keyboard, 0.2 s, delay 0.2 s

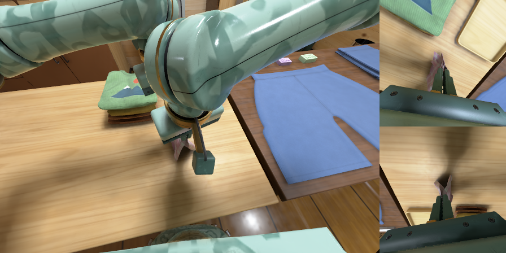R -11 279 173, -7 97 23, -90 4 -44, 3. L -51 277 270, 6 100 3, 90 -7 43, 4. Base. Head -5 55. Camera 409, 0 82 57, 100 0 0

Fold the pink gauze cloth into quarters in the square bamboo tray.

R> d6 r7 w13 i1 q5 l1 x1 L> r8 w7 i1 q5 l1 x3
